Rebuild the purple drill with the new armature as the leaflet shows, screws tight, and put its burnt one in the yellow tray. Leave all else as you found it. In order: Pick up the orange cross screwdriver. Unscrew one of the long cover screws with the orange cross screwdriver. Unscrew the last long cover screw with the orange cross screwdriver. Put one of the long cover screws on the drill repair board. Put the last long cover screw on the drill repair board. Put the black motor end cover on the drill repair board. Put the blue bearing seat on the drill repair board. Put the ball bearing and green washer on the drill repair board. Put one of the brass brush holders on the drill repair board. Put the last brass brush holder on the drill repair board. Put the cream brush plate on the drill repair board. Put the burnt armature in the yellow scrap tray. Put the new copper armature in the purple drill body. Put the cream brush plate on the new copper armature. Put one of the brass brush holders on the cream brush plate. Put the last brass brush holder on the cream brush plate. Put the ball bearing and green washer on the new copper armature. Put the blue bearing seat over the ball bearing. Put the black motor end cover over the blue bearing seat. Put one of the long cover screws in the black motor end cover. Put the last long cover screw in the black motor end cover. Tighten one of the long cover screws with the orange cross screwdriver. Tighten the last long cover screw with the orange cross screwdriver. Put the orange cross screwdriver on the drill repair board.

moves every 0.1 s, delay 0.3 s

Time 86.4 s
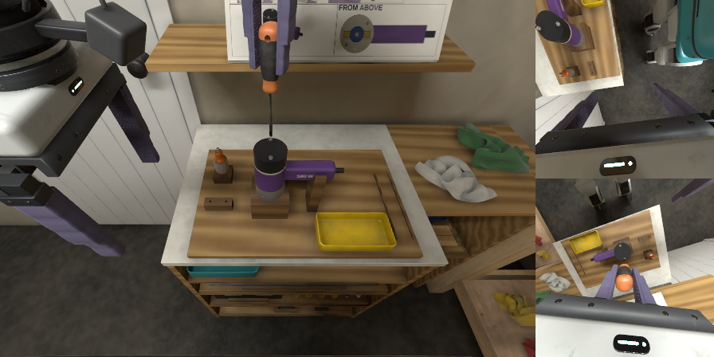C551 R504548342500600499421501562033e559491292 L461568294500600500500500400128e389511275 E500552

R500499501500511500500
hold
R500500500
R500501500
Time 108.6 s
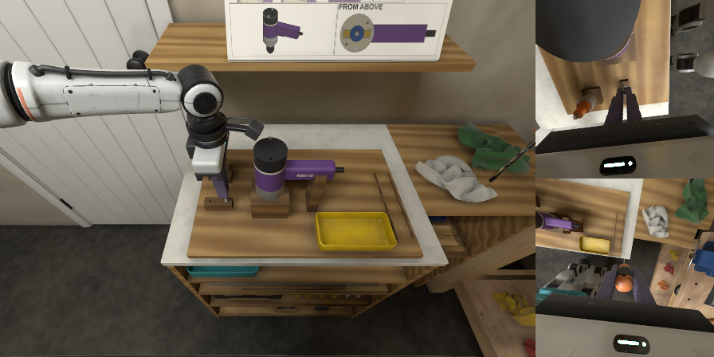C551 R598546316500600500600500501033e633513259 L478622334500600500501500400008e415535298 E500552

L500505500
L500505500
L500505500
L500505500
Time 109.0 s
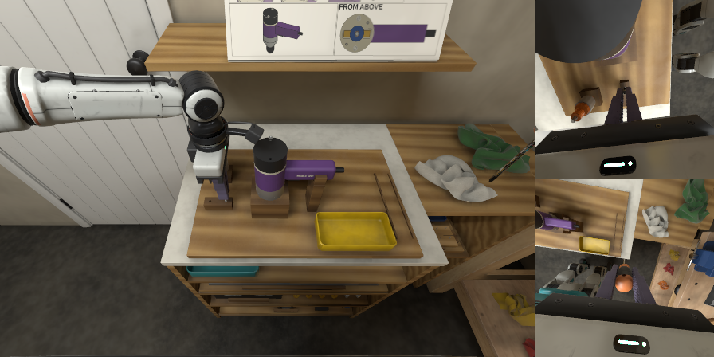C551 R598546316500600500600500501033e633513259 L478624334500600500501500400008e415536298 E500552

L500504500
L500503500
hold
hold
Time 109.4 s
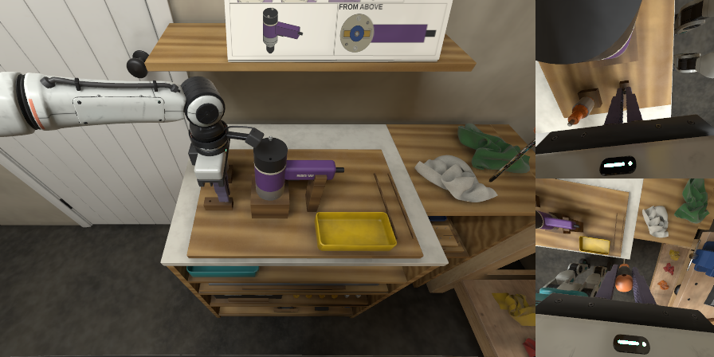C551 R598546316500600500600500501033e633513259 L478626334500600500501500400008e415537298 E500552

L500500500
hold
hold
hold
L500500500500500500512
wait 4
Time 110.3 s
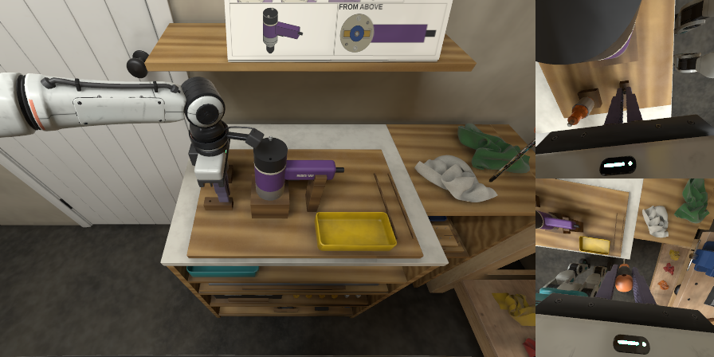C551 R598546316500600500600500501033e633513259 L478626334500600500501500400011e415537298 E500552

L500495500
L500489500
L501477500
L501466500
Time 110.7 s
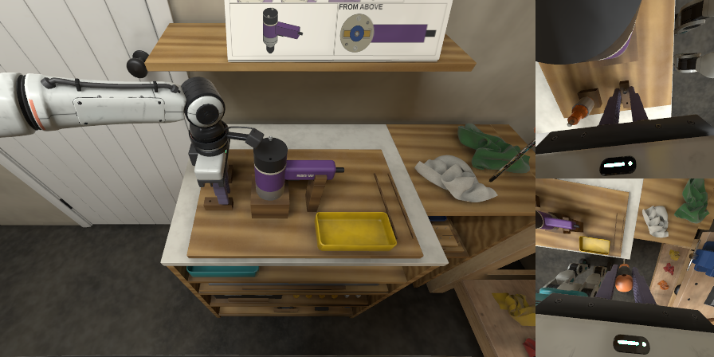C551 R598546316500600500600500501033e633513259 L478625334500600500501500400020e415537298 E500552

L503457500
L507452501e502476499
L511451501e507474500
L514451501e512475501
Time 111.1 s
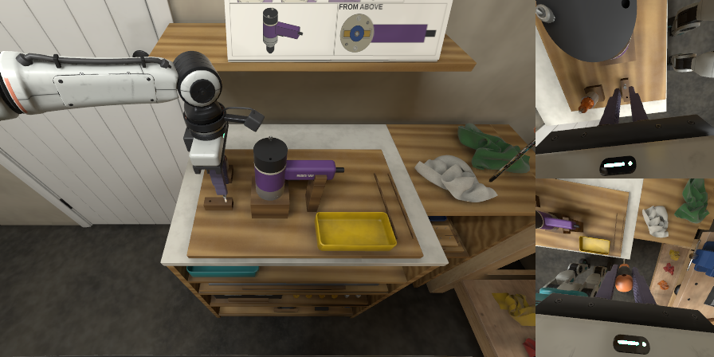C551 R598546316500600500600500501033e633513259 L479611334500600500501500400020e414531298 E500552

L518453503e517477502
L523457505
L532469510
L540484516
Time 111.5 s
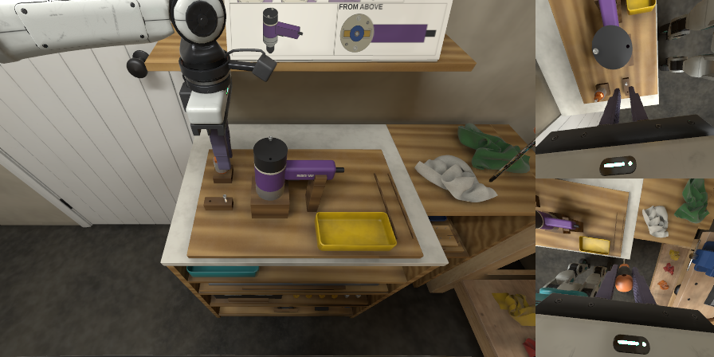C551 R598546316500600500600500501033e633513259 L485589335500600500501500400020e419520298 E500552

L538496517
L532502514
L519506509
L507509504
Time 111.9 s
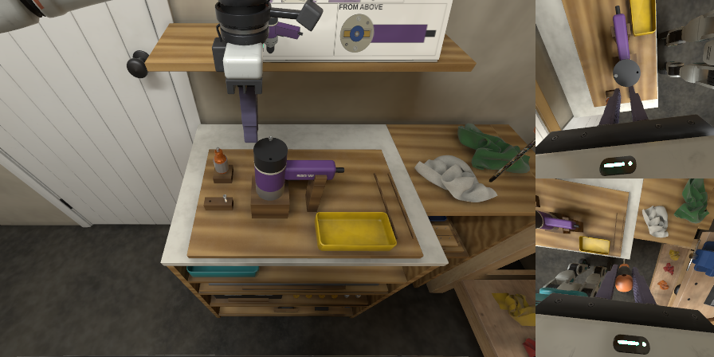C551 R598546316500600500600500501033e633513259 L500580341500600499501499400020e437517302 E500552

L500508502
hold
hold
hold
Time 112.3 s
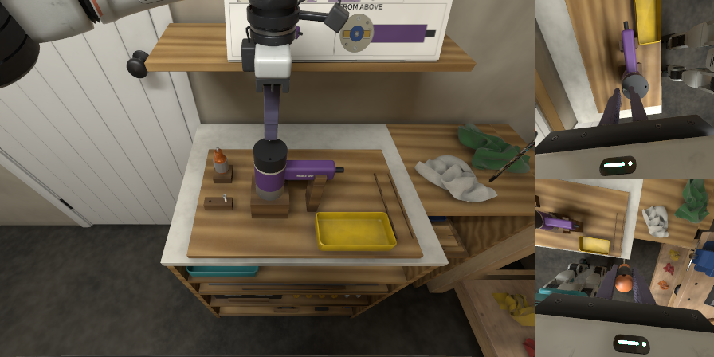C551 R598546316500600500600500501033e633513259 L505583343500600499501499400020e443519303 E500552

hold
L500500500
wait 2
L500503500
L500507499e500499500
L500508499
L500507500
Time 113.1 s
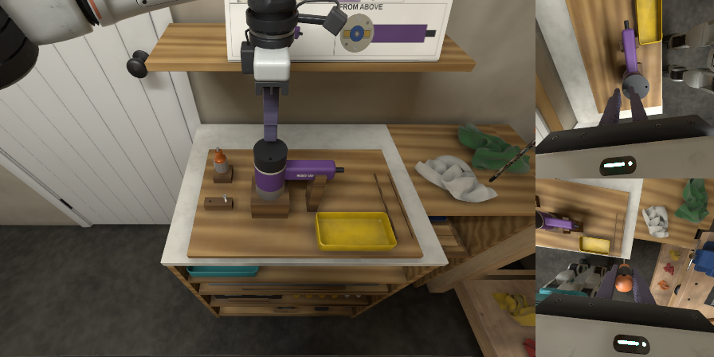C551 R598546316500600500600500501033e633513259 L505583343500600500501500400020e443519303 E500552

hold
hold
L500500500500500500480
hold
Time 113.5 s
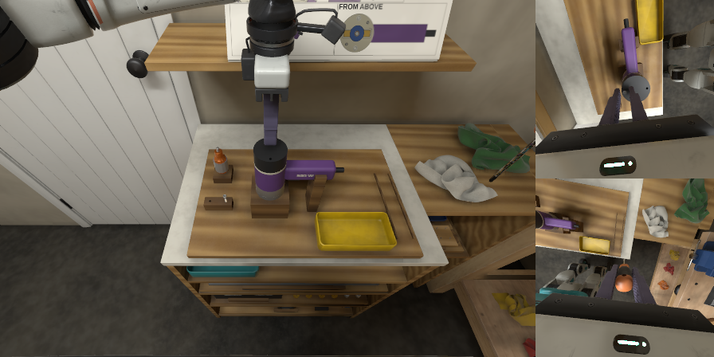C551 R598546316500600500600500501033e633513259 L505586343500600500501500400020e443520303 E500552

hold
hold
hold
hold
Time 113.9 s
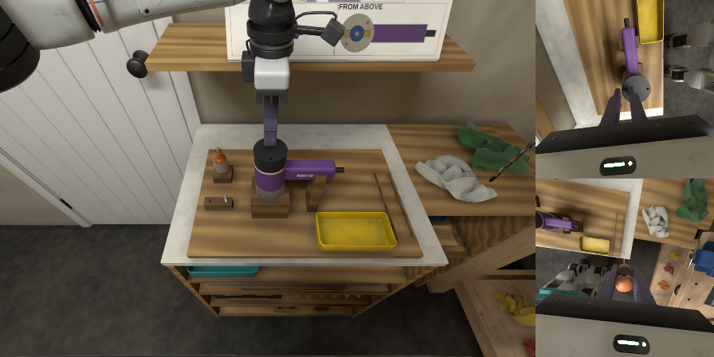C551 R598546316500600500600500501033e633513259 L505586343500600500501500400008e443520303 E500552

L500497500
L500495500
hold
hold
hold
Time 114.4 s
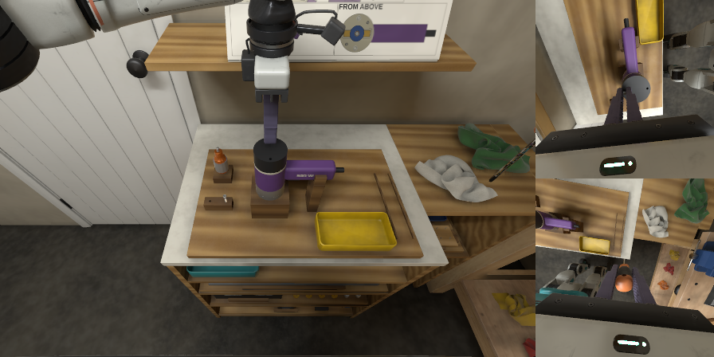C551 R598546316500600500600500501033e633513259 L505585343500600500501500400008e443519303 E500552

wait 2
L500493500
L500485500
L500478500
L498474499
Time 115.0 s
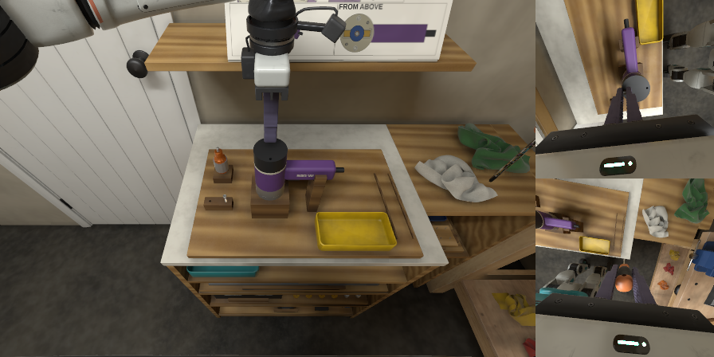C551 R598546316500600500600500501033e633513259 L505584343500600500501500400008e443519302 E500552

L491476496
L481483492
L468492488e464493494
L459502485e454498492
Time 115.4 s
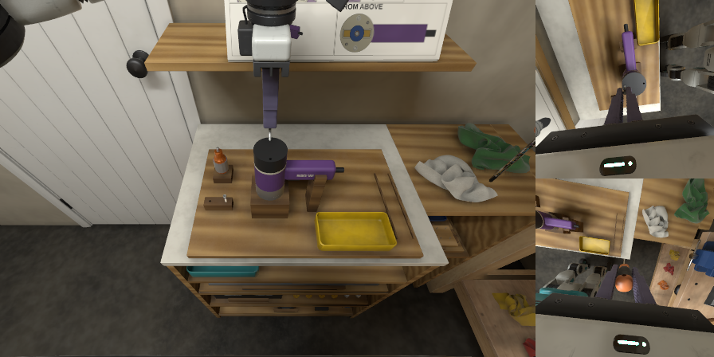C551 R598546316500600500600500501033e633513259 L504574343500600500501500400008e441514301 E500552

L459516486e456506492
L464529490e463513493
L470538495e471518495
L475543497e477520496
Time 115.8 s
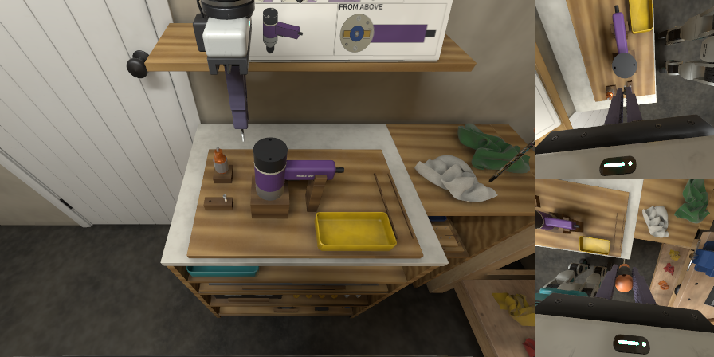C551 R598546316500600500600500501033e633513259 L488575337500600501501501400008e424513298 E500552

L476545498
L477544499
L479544499
L482543499
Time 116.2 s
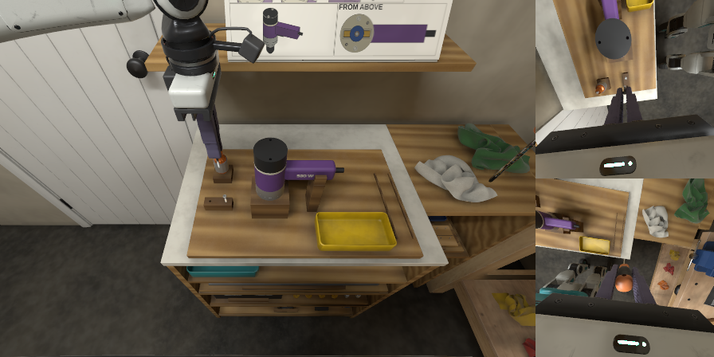C551 R598546316500600500600500501033e633513259 L476593335500600500501500400008e412522296 E500552

L489538499e494515498
L496530499
L499521500
L500513500
